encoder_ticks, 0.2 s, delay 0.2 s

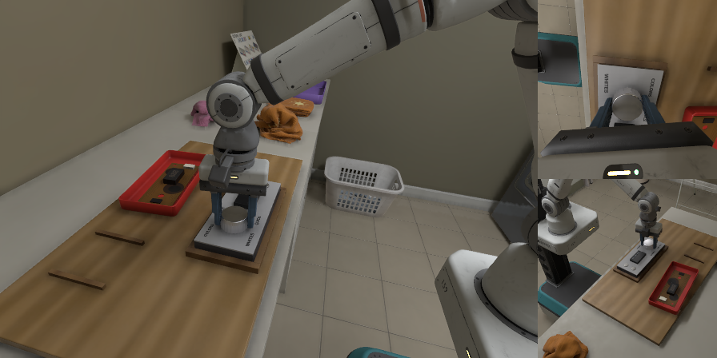R joints -5 29 95 0 56 84, 614 46 917, 0 0 -100, 98 19 0, 50. Torso joints 416. Camera 478 432 1258, 17 -84 -52, -97 -24 7
1993,2380,3129,2045,2684,3005,50,416

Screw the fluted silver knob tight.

1993,2380,3130,2046,2683,3601,40,416
